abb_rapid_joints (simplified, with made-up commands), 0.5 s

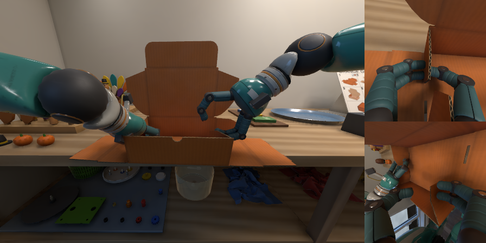R joints 74 64 -65 102 -67 44 -50, 488 -68 974, 12 73 -67, 6 -68 -73, 42, tips 0 -30 129, 12 29 130, -12 29 131. L joints 77 55 -81 117 -159 67 6, 554 119 918, 78 -11 -61, -8 -99 8, 0, tips 0 9 127, 12 -7 129, -12 -7 129. Torso joints 479. Base. Head 0 17. Camera 200 0 1079, 96 0 -29, 0 -100 0
T_ROB_R: MoveAbsJ [73.6,63.8,-65.4,102.4,-66.9,44.4,-49.7], v10, fine, tool0;
T_ROB_R: g_MoveTo 42.1;
T_ROB_R: Set_thumb [0.0,-30.4,129.3];
T_ROB_R: Set_index [11.5,28.8,130.3];
T_ROB_R: Set_middle [-11.5,28.9,130.7];
T_ROB_L: MoveAbsJ [76.5,54.9,-81.4,116.8,-159.1,67.4,5.6], v10, fine, tool0;
T_ROB_L: g_MoveTo 0.0;
T_ROB_L: Set_thumb [0.0,8.9,127.2];
T_ROB_L: Set_index [11.5,-6.6,129.0];
T_ROB_L: Set_middle [-11.5,-7.4,129.1];
Set_torso [479.1];
Set_base [0.0,0.0,0.0];
Set_head [-0.1,17.2];

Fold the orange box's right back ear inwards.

T_ROB_R: MoveAbsJ [91.3,65.8,-74.2,114.3,-98.3,52.4,-18.7], v150, fine, tool0;
T_ROB_R: g_MoveTo 42.3;
T_ROB_R: Set_index [11.5,28.9,130.2];
T_ROB_R: Set_middle [-11.5,29.4,130.8];
T_ROB_L: MoveAbsJ [75.3,54.1,-82.0,116.2,-161.8,67.6,6.7], v30, fine, tool0;
T_ROB_L: Set_thumb [0.0,1.6,123.5];
T_ROB_L: Set_index [11.5,-0.4,126.0];
T_ROB_L: Set_middle [-11.5,-0.2,126.1];
Set_torso [478.2];
Set_base [0.0,-0.1,0.0];
Set_head [0.1,17.3];
